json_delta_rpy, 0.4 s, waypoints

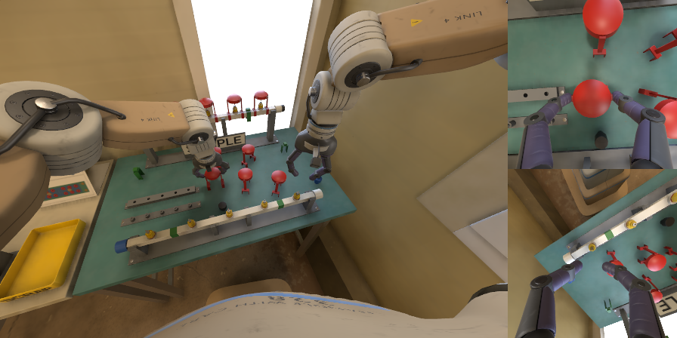R 380 -201 212, -1 1 -100, 44 90 0, 30, tips 0 -23 146, 0 23 146. L 528 82 88, 31 3 -95, 10 -100 0, 59, tips 0 38 146, 0 -38 147. Base. Camera 98 -13 586, 65 -10 -75, -15 -99 0

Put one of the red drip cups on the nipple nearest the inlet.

{"right": {"position": {"x": -0.1, "y": 0.0, "z": 0.1}, "index": {"index_x": 0.0, "index_y": 0.1, "index_z": -0.1}}, "left": {"position": {"x": -2.0, "y": 2.3, "z": 17.2}, "rotation": {"roll": -0.9, "pitch": 0.2, "yaw": 2.5}, "grip": 0.32, "thumb": {"thumb_x": 0.0, "thumb_y": -10.6, "thumb_z": -1.2}, "index": {"index_x": 0.0, "index_y": 16.0, "index_z": -2.2}}}
